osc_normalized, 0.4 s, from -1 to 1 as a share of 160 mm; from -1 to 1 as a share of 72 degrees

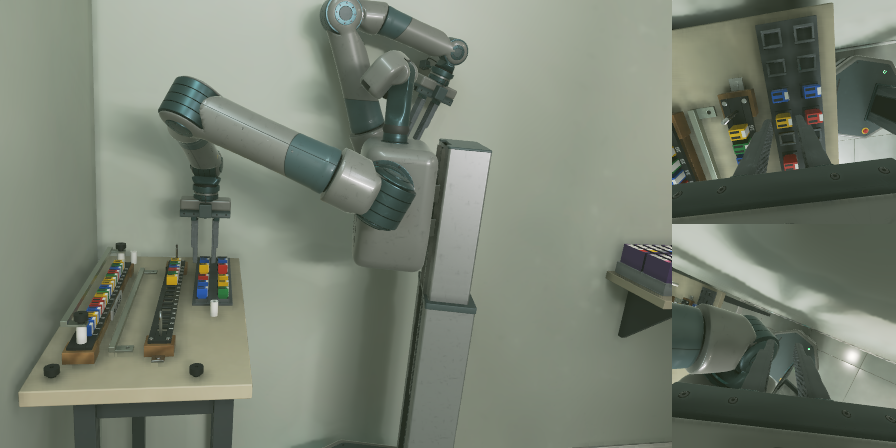R -7 -305 416, 33 -6 -94, -83 -50 -26, 30. L 528 -30 56, 0 0 -100, -96 -28 0, 37. Base. Camera 106 1353 545, 5 -97 -25, -99 -8 9

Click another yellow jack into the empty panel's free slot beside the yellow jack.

[0.000, 0.000, 0.000, 0.000, 0.000, 0.000, 0.52, 0.007, -0.001, -0.074, 0.000, 0.000, 0.000, 0.43, 0.000, 0.000, 0.000]
